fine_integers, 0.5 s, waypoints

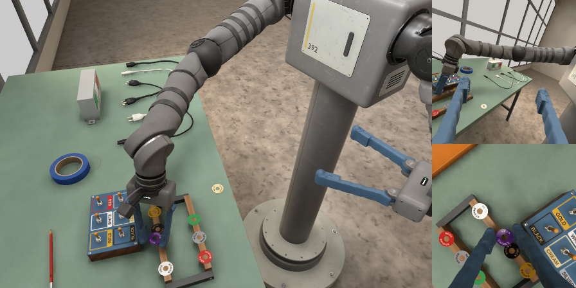R 700 76 59, 19 17 -97, 69 -72 1, 33. L 362 267 309, 23 -97 -7, -96 -24 12, 124. Camera 795 485 736, -41 -60 -69, -83 56 0
70012,7551,5923,-28105,-11249,-3750,3270,36221,26710,30886,14787,-10339,12555,12400

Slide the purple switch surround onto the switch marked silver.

71923,-5356,9547,-30059,-6009,-4019,3002,36226,26689,30890,14790,-10342,12551,12400
